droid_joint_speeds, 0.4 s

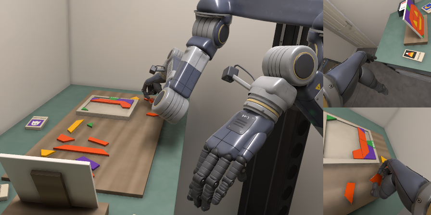R joints -11 41 124 134 -8 -79 -47, 116 -472 48, -1 0 -100, 13 -99 0, 17, tips 18 24 107, 17 68 108, 6 44 65, -10 40 58, -21 40 53. L joints 52 55 -49 105 40 -98 20, 517 278 198, 0 0 -100, -100 0 0, 96, tips 15 12 123, 21 -106 124, 4 -106 125, -13 -107 122, -28 -104 102. Torso joints 620. Base. Camera 911 596 517, -58 -73 -35, -80 60 7

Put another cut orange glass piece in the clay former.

[0.61, -0.62, -0.95, -0.38, 0.53, -0.73, -0.34, 0.98, 0.000, 0.000, 0.000, 0.000, 0.000, 0.000, 0.000, 0.003, -0.004, 0.000, 0.000, 0.000, 0.000, 0.000, 0.000, 0.00, 0.00, 0.00, 0.00, 0.00, 0.01, 0.00, 0.00, 0.000, 0.000, 0.000, 0.000, 0.000, 0.000, 0.000, 0.000, 0.000, 0.000, 0.000, 0.000, 0.000, 0.000, 0.000, 0.001, 0.000, 0.000, 0.000]
